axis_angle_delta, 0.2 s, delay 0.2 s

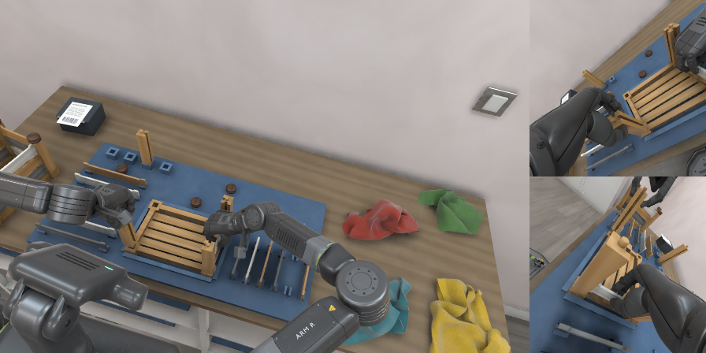R 455 -88 73, 1 5 -100, 7 100 5, 1, tips 15 38 124, 24 53 126, 6 55 125, -10 43 56, -22 42 51. L 390 141 190, 0 0 -100, -100 1 0, 24, tips 15 -25 124, 24 -64 125, 6 -64 125, -10 -42 56, -22 -41 51. Base. Camera -29 -242 1003, 64 7 -77, 24 -96 11

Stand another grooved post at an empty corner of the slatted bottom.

right position: 0.0 -0.1 0.0; gripper: 0.1; thumb: 0.1 0.1 0.0; index: 0.0 0.0 0.0; middle: 0.0 0.0 0.0; ring: 0.0 0.0 0.0; little: 0.1 0.0 0.0
left position: 0.2 0.0 -0.5; rotation: 0.10 0.99 -0.04 0.6; gripper: 0.9; thumb: 0.2 -1.2 -0.3; index: -0.1 0.6 -0.2; middle: 0.0 0.6 -0.2; ring: 0.0 0.1 0.0; little: 0.1 0.1 0.0
base: 0.0 0.0 0.0
